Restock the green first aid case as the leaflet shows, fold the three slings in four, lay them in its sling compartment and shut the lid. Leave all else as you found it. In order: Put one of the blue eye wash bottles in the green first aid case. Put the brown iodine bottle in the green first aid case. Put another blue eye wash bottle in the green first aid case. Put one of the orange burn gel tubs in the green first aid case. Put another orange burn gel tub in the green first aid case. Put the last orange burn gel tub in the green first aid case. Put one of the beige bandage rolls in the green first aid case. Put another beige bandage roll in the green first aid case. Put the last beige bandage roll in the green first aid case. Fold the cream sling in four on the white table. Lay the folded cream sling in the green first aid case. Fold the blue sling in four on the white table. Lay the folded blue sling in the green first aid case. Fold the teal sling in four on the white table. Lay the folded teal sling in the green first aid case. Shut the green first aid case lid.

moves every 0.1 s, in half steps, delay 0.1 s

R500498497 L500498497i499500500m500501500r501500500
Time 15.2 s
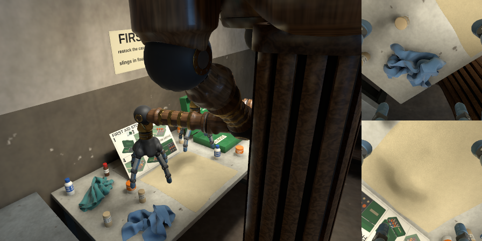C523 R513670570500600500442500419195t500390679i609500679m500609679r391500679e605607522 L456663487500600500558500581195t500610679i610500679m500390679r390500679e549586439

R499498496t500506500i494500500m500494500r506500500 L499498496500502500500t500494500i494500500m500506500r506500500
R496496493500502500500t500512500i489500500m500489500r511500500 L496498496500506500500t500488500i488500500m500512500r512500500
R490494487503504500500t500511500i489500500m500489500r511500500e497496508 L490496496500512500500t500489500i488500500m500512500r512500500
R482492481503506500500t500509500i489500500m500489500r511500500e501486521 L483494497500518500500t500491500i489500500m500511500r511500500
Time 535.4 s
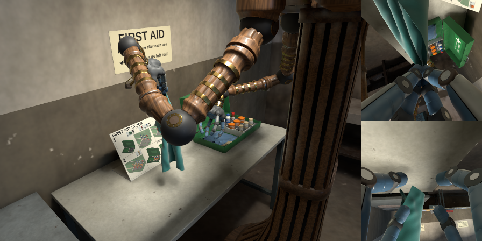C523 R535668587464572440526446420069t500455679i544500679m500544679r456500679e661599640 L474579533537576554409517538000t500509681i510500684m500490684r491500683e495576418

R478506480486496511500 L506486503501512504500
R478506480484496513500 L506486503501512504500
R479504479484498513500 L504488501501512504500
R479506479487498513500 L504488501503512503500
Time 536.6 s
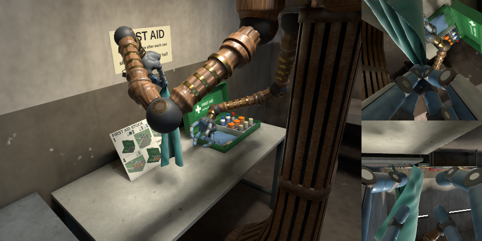C523 R518671572457535417550432446069t500455679i544500679m500544679r456500679e646614620 L475572535544578545422508562000t500509681i510500684m500490684r491500683e484568422

R490502490493498507500 L506492503501506501500e487480501
R496500493496500504500 L504494501500504500500e490484499
hold
hold
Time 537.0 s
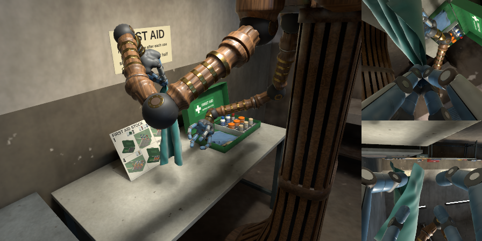C523 R514671568457526414555432452069t500455679i544500679m500544679r456500679e641616615 L475570535545579542427506568000t500509681i510500684m500490684r491500683e482564422

R504500501500500500500
hold
R503498500
hold
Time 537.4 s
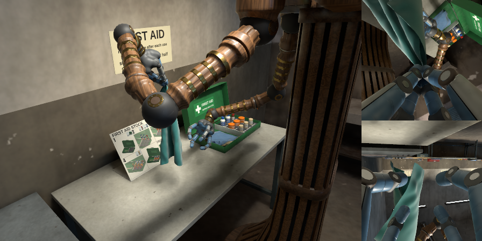C523 R514672568457526414555432452069t500455679i544500679m500544679r456500679e641616615 L475570535545579542427506568000t500509681i510500684m500490684r491500683e482564422

Rt500502500i497500500m500498500r503500500
R501500499t500507500i494500500m500493500r508500500
R497502497499498501500t500511500m500490500r505500500
R490504493497496500500t500505500i494500500m500495500r506500500
R485504487497494500500t500505500i494500500m500495500r505500500
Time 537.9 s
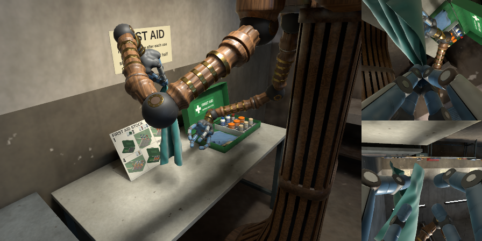C523 R513672568458525413556431453054t500464679i539500679m500537679r461500679e640616615 L475570535545579542427506568000t500509681i510500684m500490684r491500683e482564422

R482506484499492501500t500502499i495500498m500496499r505500498
R479508484497492503500t500509497i488500495m500488495r513500495
R477510483496492501500t500501500i498500500m500499500r502500500
R477510483496490501500t500504499i492500498m500493498r508500498
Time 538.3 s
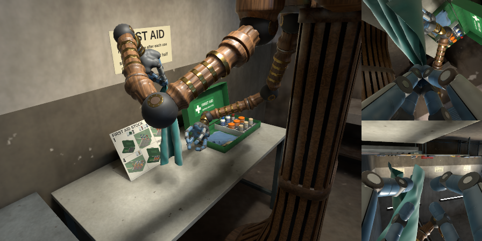C523 R508674564463522410559431459040t500469677i530500676m500530676r470500676e630616615 L475570535545579542427506568000t500509681i510500684m500490684r491500683e482564422

R476508484497492503500t500496502i504500503m500505503r495500503
R477508483497492503500
R479508481499492501500i505500502
R477508483499494501500
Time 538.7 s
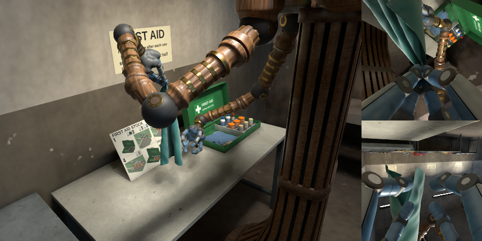C523 R502676560470519406563430466046t500467679i532500679m500533679r468500679e617613616 L475570535545579542427506568000t500509681i510500684m500490684r491500683e482564422

R479506479499494501500r499500500
R482504476499496501500
R486504474499498501500
R492504472
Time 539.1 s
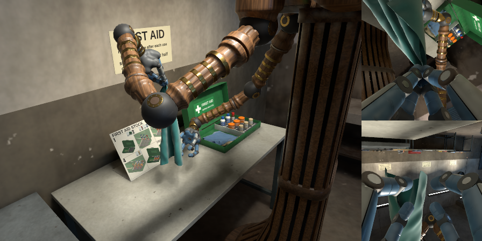C523 R497678555475517405565430470048t500466679i533500679m500534679r466500679e605611615 L475570535545579542427506568000t500509681i510500684m500490684r491500683e482564422

R493502470500500500500e479494496
R495500469
R495498469
R495498469
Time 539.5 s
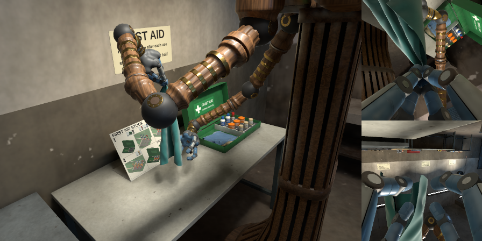C523 R495678548475517405565430471048t500466679i533500679m500534679r466500679e601610614 L475570535545579542427506568000t500509681i510500684m500490684r491500683e482564422

R495500469
R495500469
R496500473
R497500477
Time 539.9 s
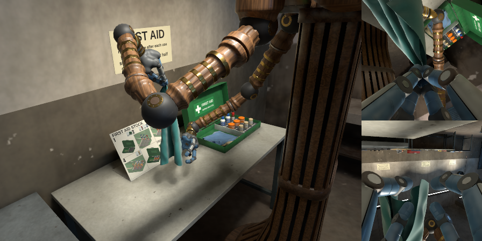C523 R493679541475517405565430471048t500466679i533500679m500534679r466500679e599611611 L475570535545579542427506568000t500509681i510500684m500490684r491500683e482564422

R500498483
R501498490
R503498494
hold
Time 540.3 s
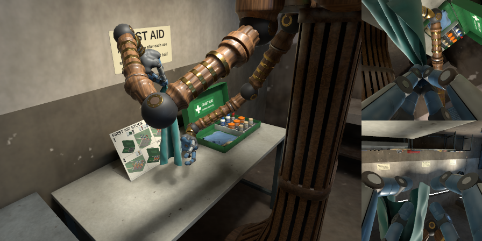C523 R492679537475517405565430470048t500466679i533500679m500534679r466500679e599611609 L475570535545579542427506568000t500509681i510500684m500490684r491500683e482564422

hold
hold
hold
hold
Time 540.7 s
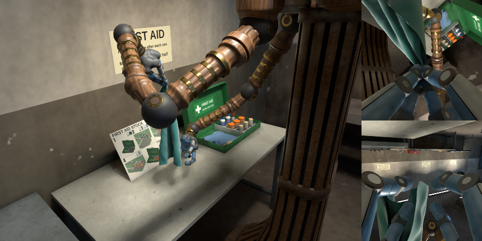C523 R492679537475517405565430470048t500466679i533500679m500534679r466500679e599611609 L475570535545579542427506568000t500509681i510500684m500490684r491500683e482564422

R504496501
R506496503
hold
hold
hold
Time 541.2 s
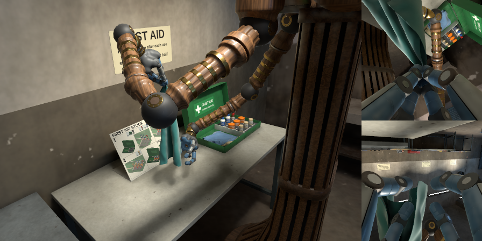C523 R493679537475517405565430470048t500466679i533500679m500534679r466500679e599611609 L475570535545579542427506568000t500509681i510500684m500490684r491500683e482564422

hold
hold
Rt500505500i495500500m500495500r505500500
hold
Rt500505500i494500500m500495500r505500500
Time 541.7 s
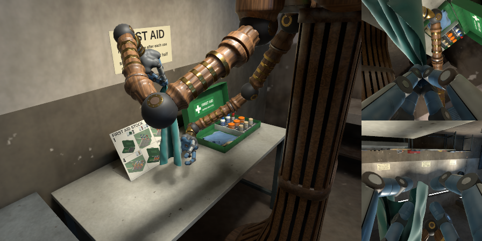C523 R493679537475517405565430470044t500469679i532500679m500532679r468500679e599611609 L475570535545579542427506568000t500509681i510500684m500490684r491500683e482564422

Rt500505500i494500500m500494500r506500500
Rt500505500i494500500m500495500r506500500
Rt500505500i494500500m500494500r506500500
Rt500505500i494500500m500494500r506500500
